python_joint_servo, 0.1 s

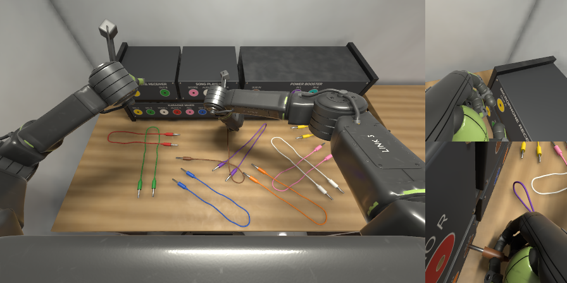R joints 72 11 -98 75 -127 88 -7, 548 -56 56, 36 28 -89, -6 -94 -33, 1, tips 18 35 106, 19 56 107, 6 45 62, -10 44 55, -23 42 50. L joints 51 44 -50 124 -164 109 -33, 529 242 272, 71 -24 -66, -17 -97 17, 14, tips 17 -26 106, 18 -67 108, 6 -43 75, -10 -40 66, -21 -39 60. Torso joints 446. Base. Head 0 58. Camera 92 2 640, 52 0 -85, 0 -100 0
right.servo_j([1.250, 0.195, -1.706, 1.301, -2.210, 1.536, -0.118])
right.gripper.move(0.001)
right.move_thumb(0.018, 0.035, 0.106)
right.move_index(0.019, 0.056, 0.107)
right.move_middle(0.006, 0.045, 0.062)
right.move_ring(-0.010, 0.044, 0.055)
right.move_little(-0.023, 0.042, 0.050)
left.servo_j([0.882, 0.766, -0.878, 2.162, -2.855, 1.903, -0.584])
left.gripper.move(0.014)
left.move_thumb(0.017, -0.026, 0.106)
left.move_index(0.018, -0.067, 0.108)
left.move_middle(0.006, -0.043, 0.075)
left.move_ring(-0.010, -0.040, 0.066)
left.move_little(-0.021, -0.039, 0.060)
torso.move(0.446)
base.move(0.000, 0.000, 0.000)
head.move(0.002, 1.017)

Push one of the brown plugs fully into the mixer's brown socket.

right.servo_j([1.253, 0.178, -1.702, 1.257, -2.206, 1.524, -0.144])
right.gripper.move(0.000)
right.move_thumb(0.020, 0.050, 0.098)
right.move_index(0.022, 0.041, 0.098)
right.move_middle(0.006, 0.046, 0.061)
right.move_little(-0.022, 0.042, 0.050)
left.servo_j([0.882, 0.766, -0.878, 2.161, -2.855, 1.902, -0.584])
left.gripper.move(0.015)
left.move_index(0.017, -0.067, 0.108)
left.move_ring(-0.009, -0.040, 0.066)
